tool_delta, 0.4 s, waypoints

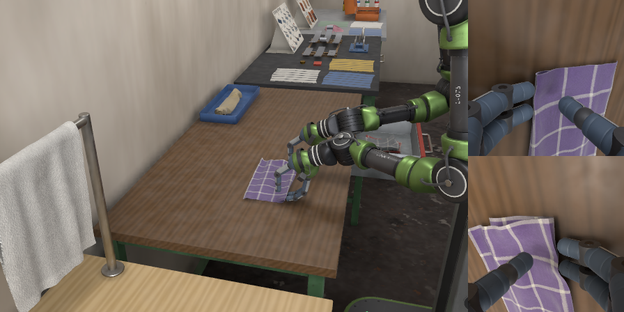R 194 716 1378, -45 88 14, 80 46 -37, 23, tips 0 -21 145, 12 19 147, -12 19 147. L 136 716 1186, -45 88 14, -84 -47 26, 22, tips 0 20 146, 12 -19 147, -12 -19 147. Base. Camera 1585, -1 45 89, 100 3 0

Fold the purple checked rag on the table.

R501504487496501503501t500500500i500501500m500500500 L500496488504500498501t500501501i500499500m500500500 B500500500
